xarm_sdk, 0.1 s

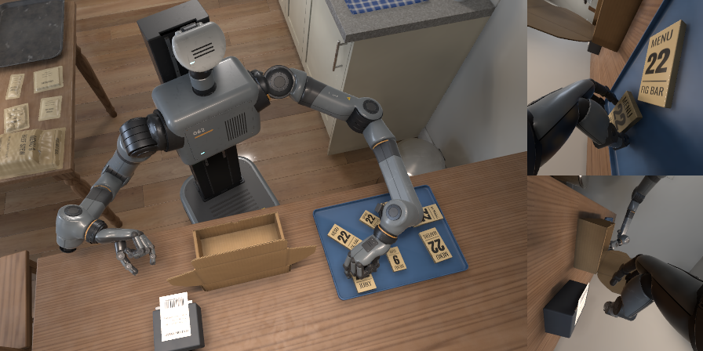R 378 -366 147, 94 3 -34, 2 99 15, 20, tips 17 22 124, 26 71 125, 6 44 75, -13 40 67. L 669 172 23, 47 -13 -87, 15 99 -7, 40, tips 16 -8 124, 27 -85 125, 6 -44 75, -13 -40 67. Base. Camera 786 -188 1147, -43 21 -88, 48 87 -3
right.set_servo_cartesian([378.3, -365.8, 147.4, 156.8, 68.3, 157.2])
right.set_gripper_position(173)
right.move_thumb(17.1, 21.7, 123.6)
right.move_index(25.7, 71.2, 124.9)
right.move_middle(5.6, 44.1, 74.8)
right.move_ring(-13.1, 40.0, 66.8)
left.set_servo_cartesian([668.9, 171.9, 22.7, -175.4, 29.2, 173.7])
left.set_gripper_position(351)
left.move_thumb(16.4, -8.1, 123.7)
left.move_index(27.0, -84.6, 125.2)
left.move_middle(5.6, -43.9, 74.8)
left.move_ring(-13.1, -40.3, 66.5)
base.move(0.0, 0.0, 0.0)

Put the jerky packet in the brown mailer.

right.set_servo_cartesian([378.4, -365.8, 147.3, 156.8, 68.3, 157.1])
right.set_gripper_position(170)
right.move_thumb(17.2, 21.7, 123.6)
right.move_index(26.2, 71.6, 124.9)
right.move_middle(5.6, 44.2, 74.9)
right.move_ring(-13.1, 40.0, 66.9)
left.set_servo_cartesian([669.3, 170.7, 22.6, -174.9, 29.3, 173.9])
left.set_gripper_position(270)
left.move_thumb(16.4, -13.1, 123.7)
left.move_index(26.0, -78.6, 125.2)
left.move_middle(5.6, -43.9, 74.7)
left.move_ring(-12.9, -40.3, 67.0)
